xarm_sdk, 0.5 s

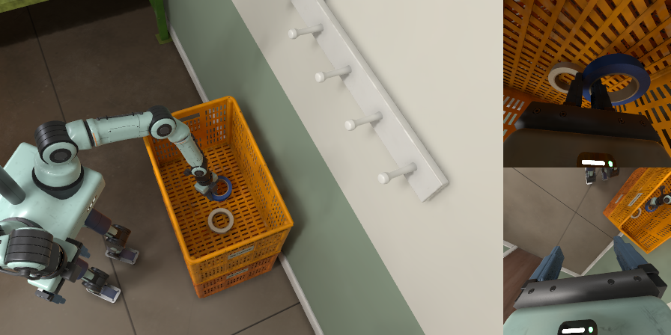R 287 -174 1257, 0 0 -100, 0 100 0, 94. L 371 391 481, 26 -8 -96, 29 96 0, 20. Camera 664 -239 2237, -9 42 -90, 94 35 6
right.set_servo_cartesian([287.0, -173.8, 1256.9, 179.9, 0.0, 180.0])
right.set_gripper_position(850)
left.set_servo_cartesian([371.1, 391.1, 481.3, -180.0, 15.6, 162.9])
left.set_gripper_position(181)

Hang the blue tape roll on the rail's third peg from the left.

right.set_servo_cartesian([285.8, -173.8, 1257.5, 179.9, 0.1, 179.9])
left.set_servo_cartesian([386.2, 384.8, 577.7, -181.3, 15.6, 157.7])
left.set_gripper_position(0)
